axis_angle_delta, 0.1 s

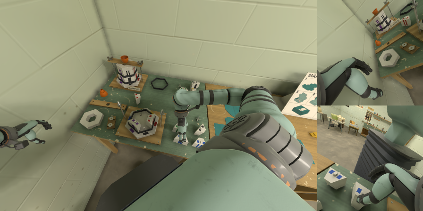R 188 -292 103, -26 -22 -94, -65 76 0, 54, tips 13 6 105, 18 73 106, 3 73 106. L 487 260 192, 0 0 -100, -94 34 0, 50, tips 13 -8 105, 17 -71 106, 4 -71 105. Base. Head -33 50. Camera 91 -41 644, 49 -35 -80, -54 -84 4

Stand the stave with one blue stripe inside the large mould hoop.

right position: 0.2 0.3 -1.1; rotation: 0.07 0.09 0.99 0.2; gripper: 5.4; thumb: 0.0 0.0 0.0; index: 0.0 0.0 0.0; middle: 0.0 0.0 0.0
left position: 0.0 0.0 0.0; gripper: 5.1; thumb: 0.0 0.1 0.0; index: 0.0 0.0 0.0; middle: 0.0 0.0 0.0
base: 0.0 0.0 0.0
